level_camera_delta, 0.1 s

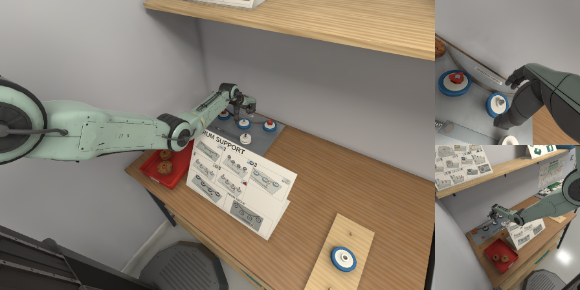R 57 760 841, 0 100 0, 67 0 74, 88, tips 19 2 149, 31 110 150, 8 110 150, -13 48 80. Base. Camera 855, -8 76 65, 99 10 0

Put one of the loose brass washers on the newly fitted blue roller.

R500500500500500500501t500499500i499501500m500499500r500500500 B500500500
